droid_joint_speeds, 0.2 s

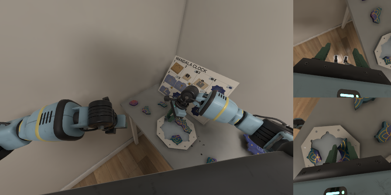R joints 63 44 -56 98 -108 79 -41, 480 -204 52, 3 32 -95, 99 -10 0, 31. L joints 86 32 -83 123 -126 93 81, 419 91 133, 32 -4 -95, -10 -99 1, 71. Torso joints 473. Base. Head -9 46. Camera 148 -12 595, 69 -11 -72, -15 -99 0

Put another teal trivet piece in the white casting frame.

[0.00, -0.02, -0.01, -0.01, -0.01, -0.01, 0.00, 0.78, 0.00, 0.00, 0.00, 0.00, 0.00, 0.00, 0.00, 0.35, 0.000, 0.000, 0.000, 0.00, 0.00, 0.00]
